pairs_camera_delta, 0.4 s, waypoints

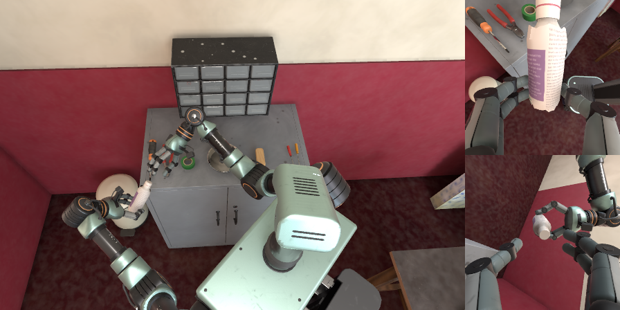R -262 58 1093, -56 82 6, -35 -17 -92, 61, tips 0 -40 146, 12 39 146, -12 39 146. L -355 184 1112, 41 7 91, 74 55 -38, 41, tips 0 32 145, 12 -25 146, -12 -25 146. Camera 1167, 3 -54 -84

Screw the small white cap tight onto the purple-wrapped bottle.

R: position x=+15 y=+7 z=+18 rotation rx=+13.6 ry=-39.8 rz=+8.2 grip=+1 thumb thumb_x=+0 thumb_y=+0 thumb_z=+0 index index_x=+0 index_y=+1 index_z=+0 middle middle_x=+0 middle_y=+0 middle_z=+0 | L: position x=+6 y=-8 z=+0 rotation rx=+5.5 ry=-0.2 rz=-4.4 grip=-15 thumb thumb_x=+0 thumb_y=-31 thumb_z=-10 index index_x=+0 index_y=+25 index_z=-10 middle middle_x=+0 middle_y=+25 middle_z=-9
